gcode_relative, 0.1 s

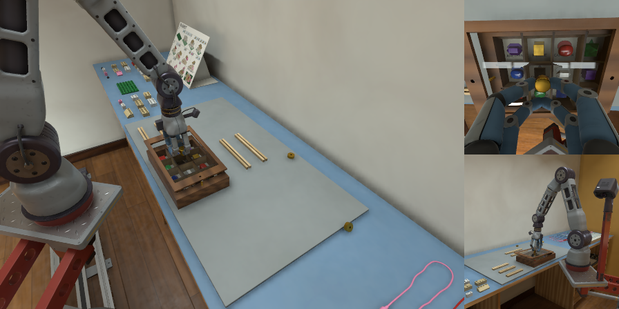R 557 -258 865, 3 3 -100, -72 -70 -5, 18, tips 19 -15 146, 18 19 146, -18 4 145, -18 -5 145. Base. Camera -75 -573 1402, 76 15 -63, 19 -98 0

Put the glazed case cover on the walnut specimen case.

G91 G1 X-5.9 Y-3.0 Z0.5 A-0.4 B0.6 C-0.4 S3.2
